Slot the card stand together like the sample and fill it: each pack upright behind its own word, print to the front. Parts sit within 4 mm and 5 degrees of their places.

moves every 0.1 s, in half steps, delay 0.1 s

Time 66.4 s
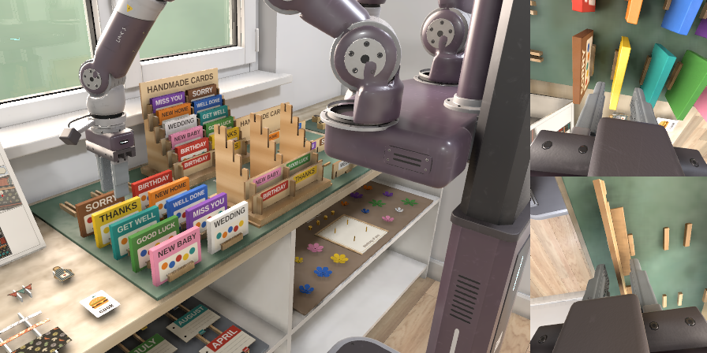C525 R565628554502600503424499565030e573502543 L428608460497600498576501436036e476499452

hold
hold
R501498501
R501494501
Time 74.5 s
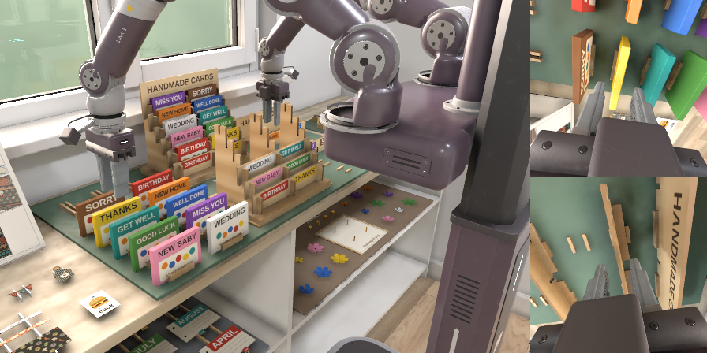C525 R511616600502600503424500565030e548513562 L428608460497600498576501436036e476499452

R503546500
R503540500
R504532498
R503524500
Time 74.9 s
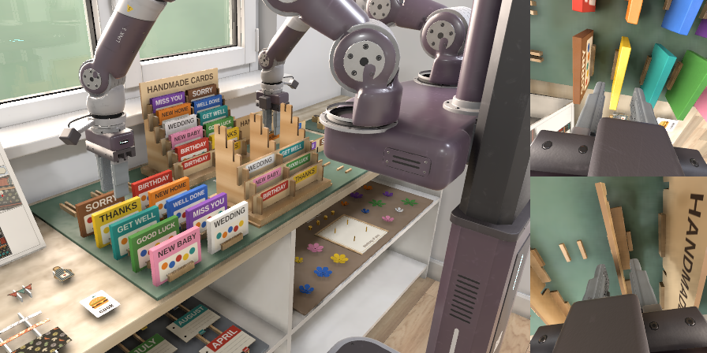C525 R511624601502600503424500565030e547520563 L428608460497600498576501436036e476499452

R503512500
hold
hold
R503498500500500500470
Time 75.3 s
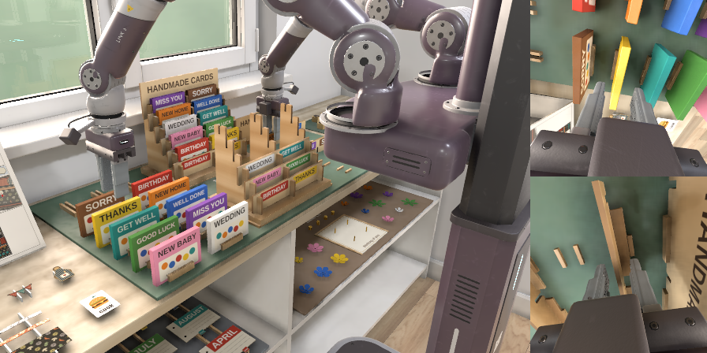C525 R511628601502600503424500565030e547523564 L428608460497600498576501436036e476499452

hold
hold
hold
R501496499
R501478499
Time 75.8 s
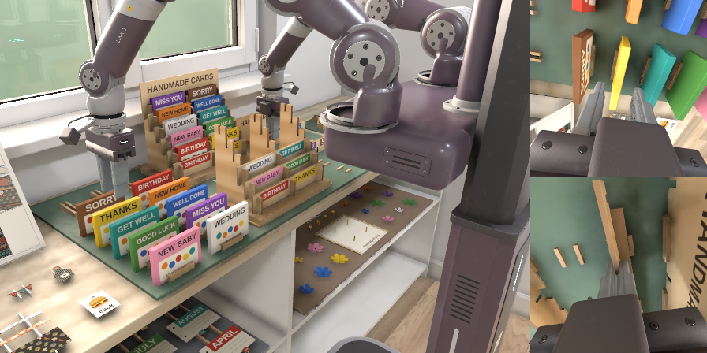C525 R511628601502600503424500565004e547523564 L428608460497600498576501436036e476499452

R501458499
R504436498
R510422493
R526420475
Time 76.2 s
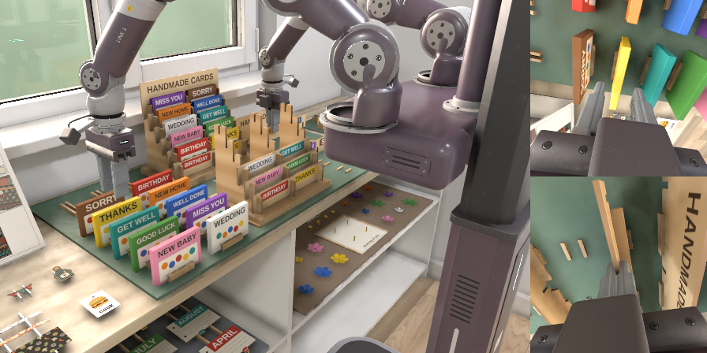C525 R511618600502600504424499565004e549512562 L428608460497600498576501436036e476499452

R543428455
R558436439
R565442432
R567446429
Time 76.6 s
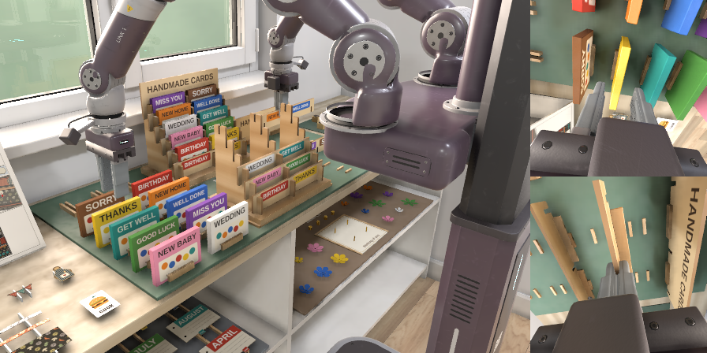C525 R518605592502600504424499565004e553497557 L428608460497600498576500436036e476499452

R569446427
R569446427
R567446429
R569446430e547432454 Le499504501
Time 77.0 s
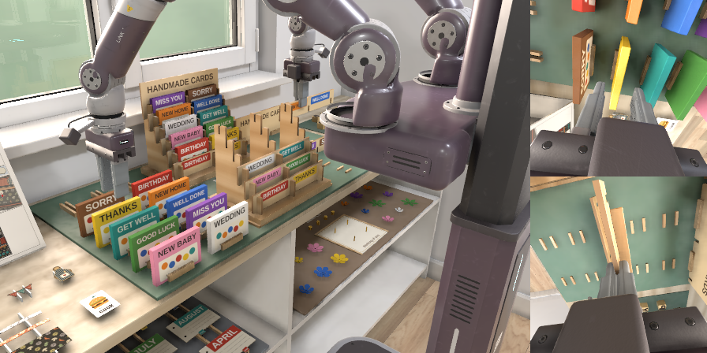C525 R532594577501600504424498565004e562480548 L428608460497600498576500436036e476499452

R565448429
R548456429
R525466427
R487478424
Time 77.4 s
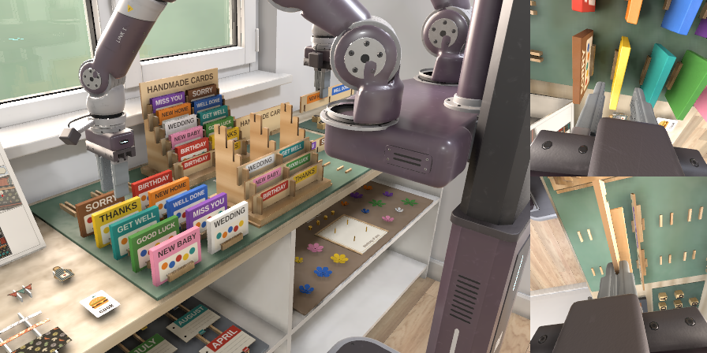C525 R544584563502600504424499565004e572468537 L428608460497600498576501436036e476499452

R455490419499500501500
R438498417499500501500
R431500415
R431500415
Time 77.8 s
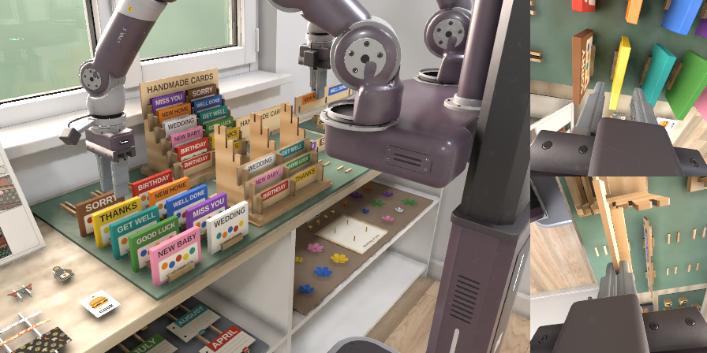C525 R534581544502600504424499565004e568466525 L428608460497600498576501436036e476499452

R431498415
R431498415
R430498414
R430500414
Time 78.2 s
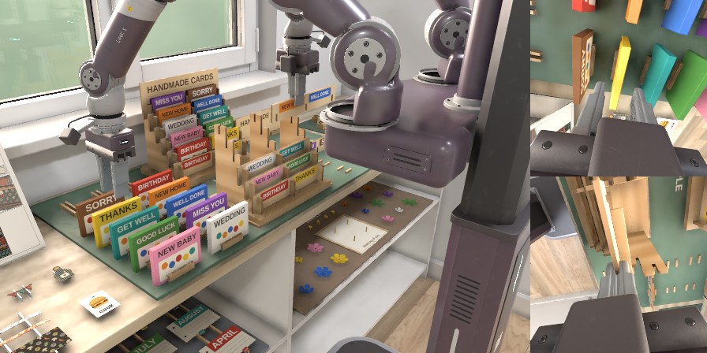C525 R521581529502600504424499565004e562468518 L428608460497600498576501436036e476499452

R430500417
R436500425
R447502436
R462508459
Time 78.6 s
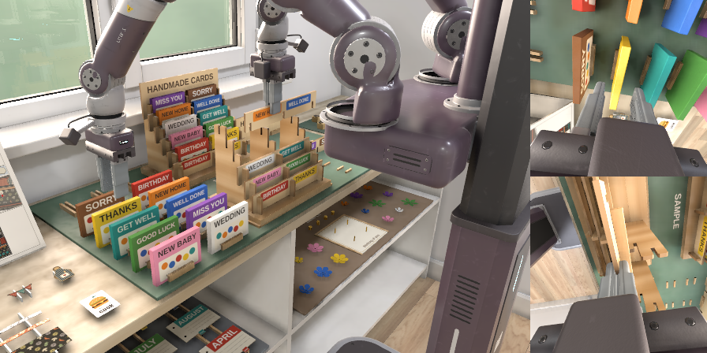C525 R507581512502600504424499565004e554474510 L428608460497600498576501436036e476499452

R478512479
R490510493
hold
hold
